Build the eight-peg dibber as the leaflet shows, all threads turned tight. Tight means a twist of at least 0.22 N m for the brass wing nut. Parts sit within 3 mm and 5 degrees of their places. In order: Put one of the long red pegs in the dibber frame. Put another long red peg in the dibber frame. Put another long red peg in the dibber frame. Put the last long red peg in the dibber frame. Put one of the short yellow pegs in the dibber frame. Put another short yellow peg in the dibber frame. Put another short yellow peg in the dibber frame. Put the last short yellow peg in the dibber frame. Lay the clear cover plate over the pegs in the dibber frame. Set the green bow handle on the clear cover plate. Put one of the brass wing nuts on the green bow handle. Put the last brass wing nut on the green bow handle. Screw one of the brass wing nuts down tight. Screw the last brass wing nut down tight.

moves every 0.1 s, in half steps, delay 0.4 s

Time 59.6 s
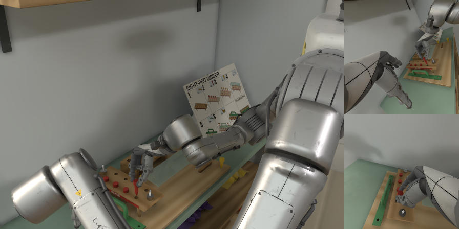C526 R477657459473594477435500576005t516536634i517566635m507549568r488546560e574632504 L449633410506593535511534407104t509510633i525388635m507387635r489387631e513617318

R502524500
R504512501t501507498i501492497
Rt500502499i500497499
R504502501t500499500i500501500
R502500500
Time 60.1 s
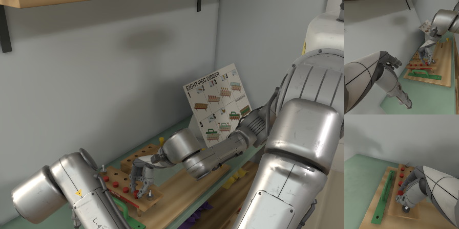C526 R477667459473594478435500576005t516536634i517566635m507549568r488546560e577634504 L449633410506593535511534407104t509510633i525388635m507387635r489387631e513617318

R502498500i500501500
R502488500t500499500i500501500
R503476503t500497500i500503500
R505466515500498500500t499496500i500504500
R507466532500494500500m500500502r500499503
